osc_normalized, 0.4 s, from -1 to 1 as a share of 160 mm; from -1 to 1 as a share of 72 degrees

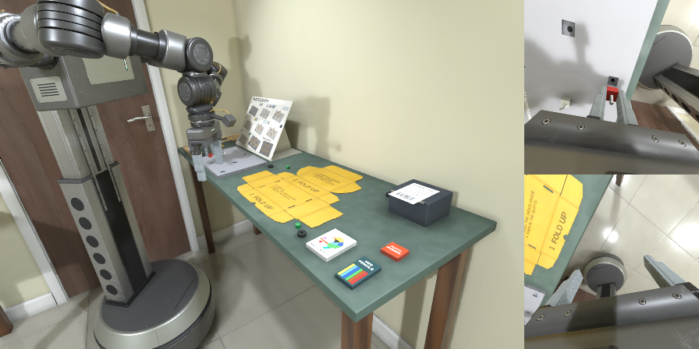R 553 -213 999, 0 0 -100, 0 -100 0, 110. L 291 308 868, -1 1 -100, -73 -68 0, 19. Base. Camera 890 -866 1261, -26 89 -38, 97 24 -10

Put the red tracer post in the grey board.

[0.000, 0.000, 0.000, 0.000, 0.000, 0.000, -1.00, 0.020, -0.017, -0.092, 0.000, 0.000, 0.000, 1.00, 0.000, 0.000, 0.000]
